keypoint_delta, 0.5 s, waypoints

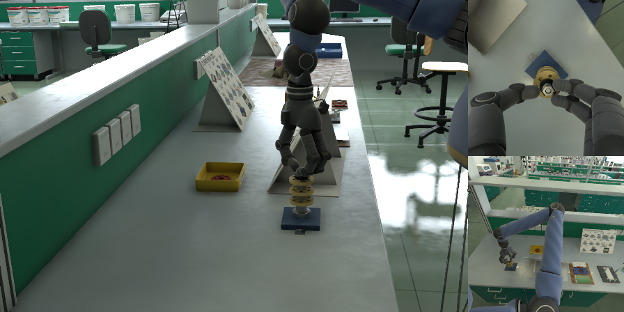R 143 465 1336, 1 100 0, 54 -1 -84, 19, tips 0 -22 159, 15 20 160, -15 20 160. Camera 590, -1 30 95, 100 3 0

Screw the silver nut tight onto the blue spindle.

R499499498483500469519500532t500500500i500500500m500500500
